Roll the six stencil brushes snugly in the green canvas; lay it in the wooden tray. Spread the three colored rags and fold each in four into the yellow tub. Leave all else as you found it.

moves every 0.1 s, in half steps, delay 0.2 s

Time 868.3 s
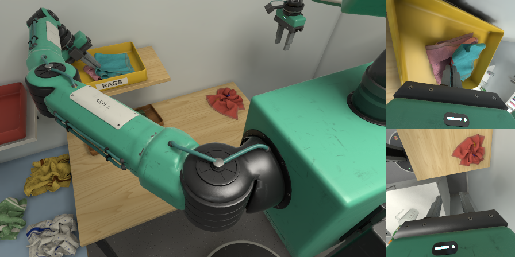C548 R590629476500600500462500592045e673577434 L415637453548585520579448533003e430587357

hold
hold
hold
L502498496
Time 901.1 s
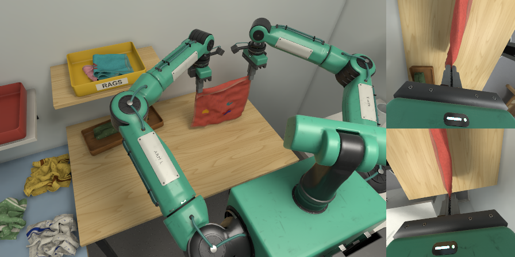C548 R565668475500600500462500593003e649633440 L510667453500600500538500407002e459622376

R509524474 L507526476
R511524473 L509524472e490506495
R511522471e520506495 L512522469
R511522469 L512522469
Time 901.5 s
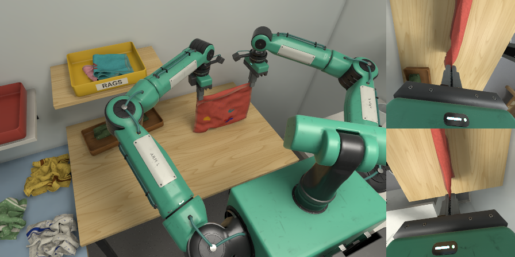C548 R567674471500600500462500593003e653636440 L511673449501600500539500408002e455625374

R511522469 L511524469
R509524472 L511524469
R509522474 L511524471
R509522474 L511524471
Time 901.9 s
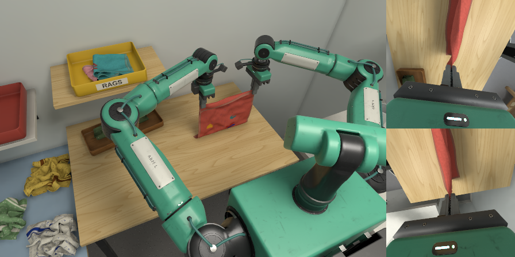C548 R569680465500600500462500593003e658638439 L513678443501600500539500408002e452626372

R511524473 L509524472
R511524471 L509524472
R509522472 L511524473
R509522474 L511524473e496504498
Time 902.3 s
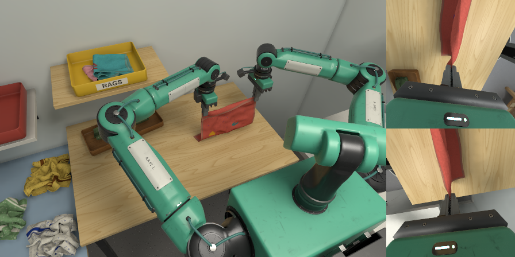C548 R572685459500600500462500593003e661640438 L516684437501600500539500408002e449628371

R509524474 L511524471
R511524471 L511522471
R511522471 L509522472
R509522472 L509522472
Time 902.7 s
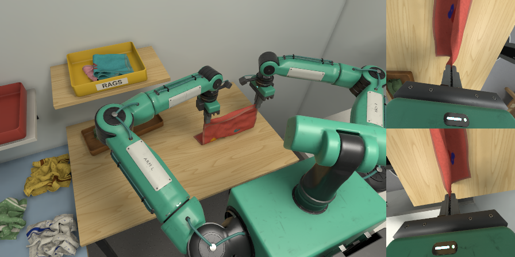C548 R574691454500600500462500593003e665643438 L518690432501600500539500408002e448629370

R509522472e512502495 L511524471
R511522471e512504495 L511524471
R511520471 L511522469
R509522474 L511522471
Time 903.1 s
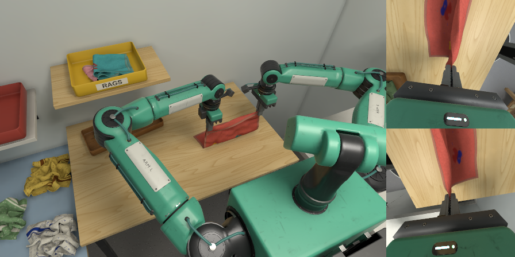C548 R576696448500600500462500593003e668645437 L520695426501600500539500408002e446631370

R509522474 L511522473
R509518476 L509518476
R507512480 L507514480
R503508486 L503510486
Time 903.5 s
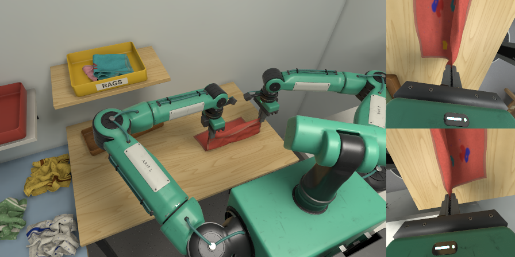C548 R578701443500600500462500593003e671647436 L523700421501600500539500408002e445633370

R502504492 L502504490
R500500496
hold
hold
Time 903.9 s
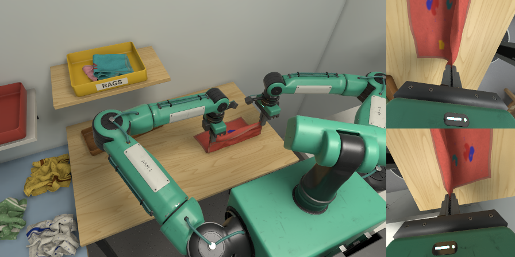C548 R579703441500600500462500593003e672648435 L524702418501600500539500408002e445634370

hold
hold
L500500500
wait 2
L500498496
hold
R500500496
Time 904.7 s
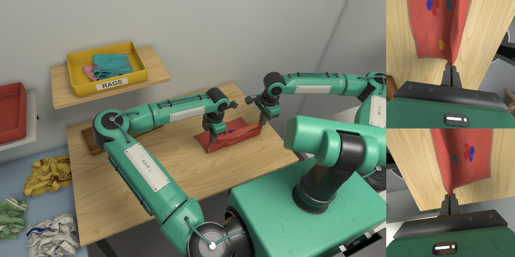C548 R579703441500600500462500593003e672648435 L524702419501600500539500408002e445634370

R502504492498500500500 L502502492498500500500
R505510488496498498500 L503510488494500498500e502504504
R509514484494498496500 L507516482492500496500
R509518482492498494500 L507518478490498496500
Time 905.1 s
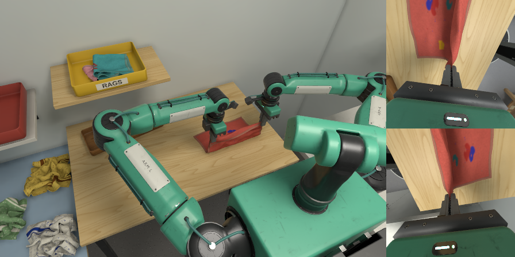C548 R579703440500600499462501593003e672648435 L524702418501600499539499408002e445634370

R511522479490496495500 L509520476490498496500
R511522479490496495500 L509522476490498495500
R511522477490498496500 L509522476490498495500
R511522477490498496500 L507522476490498495500
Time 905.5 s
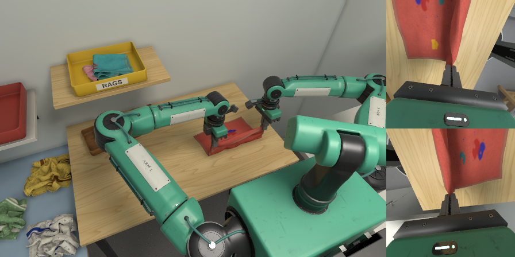C548 R581708437503600493460508591003e672650435 L526707414503600492540492409002e445637371

R511522477492498496500 L509522476492498496500
R509522480492496496500 L509522478494498498500
R509522480494496496500 L509522478494498498500
R511522479e500508500 L509522478496498496500
